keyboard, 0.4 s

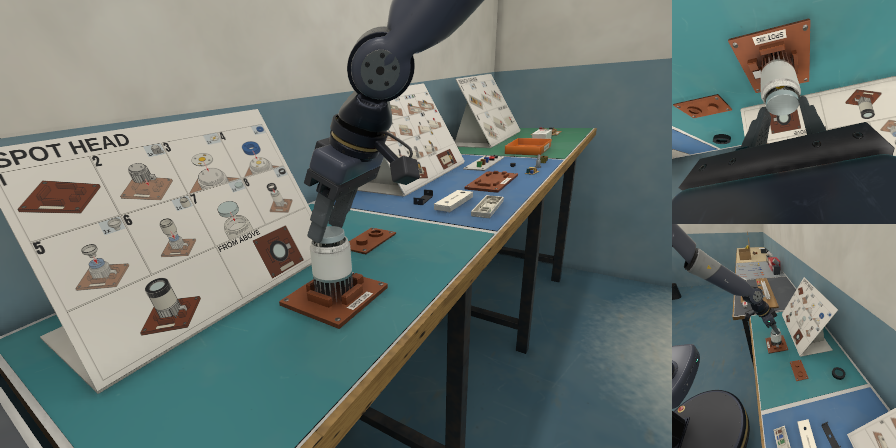R -28 193 516, -35 91 22, -53 0 -85, 43. Base. Camera 308, -3 35 94, 100 8 0

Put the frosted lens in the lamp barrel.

> f7 l1 x10
